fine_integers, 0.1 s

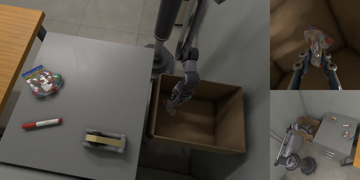R 290 437 580, 3 9 -100, 23 -97 -8, 26. Camera 598 475 1357, -21 -25 -95, -82 58 3
29028,43743,57987,-30373,-3475,-558,2592

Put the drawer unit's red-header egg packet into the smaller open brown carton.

29027,43424,57087,-30339,-3465,-437,6592
